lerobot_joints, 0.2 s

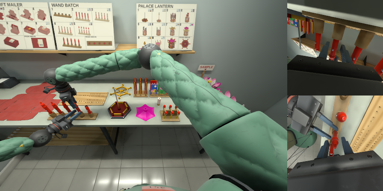R joints 96 -10 -101 81 98 -79 161, 643 384 140, 0 0 -100, 95 32 0, 40. L joints 64 87 -103 126 -83 -27 151, 628 393 74, 85 -52 -10, 53 85 0, 36. Torso joints 624. Base. Camera 145 -4 610, 74 -11 -67, -15 -99 1
{"right_j1.pos": 96.3, "right_j2.pos": -9.8, "right_j3.pos": -100.9, "right_j4.pos": 81.3, "right_j5.pos": 97.7, "right_j6.pos": -78.8, "right_j7.pos": 161.1, "right_grip.pos": 36, "left_j1.pos": 64.4, "left_j2.pos": 87.3, "left_j3.pos": -102.6, "left_j4.pos": 126.3, "left_j5.pos": -82.9, "left_j6.pos": -26.9, "left_j7.pos": 150.9, "left_grip.pos": 33, "t1.pos": 624.0, "forward.pos": 0.0, "left.pos": 0.0, "turn_left.pos": 0.0}

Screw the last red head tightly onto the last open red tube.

{"right_j1.pos": 99.0, "right_j2.pos": -8.3, "right_j3.pos": -99.3, "right_j4.pos": 82.9, "right_j5.pos": 99.4, "right_j6.pos": -80.0, "right_j7.pos": 159.5, "right_grip.pos": 36, "left_j1.pos": 63.6, "left_j2.pos": 90.5, "left_j3.pos": -103.2, "left_j4.pos": 128.5, "left_j5.pos": -86.5, "left_j6.pos": -27.5, "left_j7.pos": 153.3, "left_grip.pos": 33, "t1.pos": 623.6, "forward.pos": 0.1, "left.pos": 0.0, "turn_left.pos": 0.0}
